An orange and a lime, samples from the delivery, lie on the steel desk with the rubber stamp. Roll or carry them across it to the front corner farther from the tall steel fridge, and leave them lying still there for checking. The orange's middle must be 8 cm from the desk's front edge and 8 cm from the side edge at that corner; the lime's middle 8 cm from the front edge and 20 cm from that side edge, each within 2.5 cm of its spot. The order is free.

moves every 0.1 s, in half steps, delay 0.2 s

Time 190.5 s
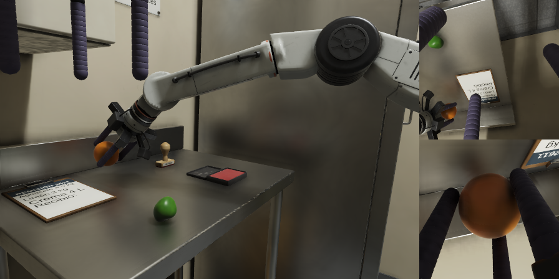C511 R431545426434570526502536407065e566475383 L465498325500600500443500418116e542430263

R513494489
R506496496
hold
hold
hold
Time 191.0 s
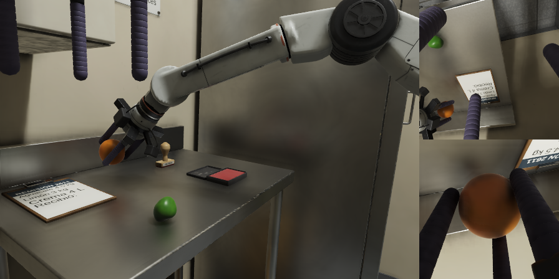C511 R434544423434571525502535406065e568470381 L465498325500600500443500418116e542430263

R504496500
hold
R502496502
hold
hold
hold
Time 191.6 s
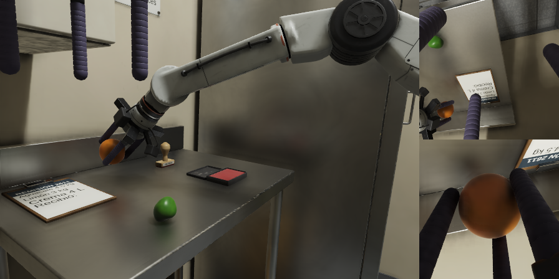C511 R434544423434571525502535406065e568470381 L465498325500600500443500418116e542430263

R511496481500498502500
R517496459500494502500
R525496430500490500500
R533496407500484500500
R536496395500480500500
R538498393500476498500
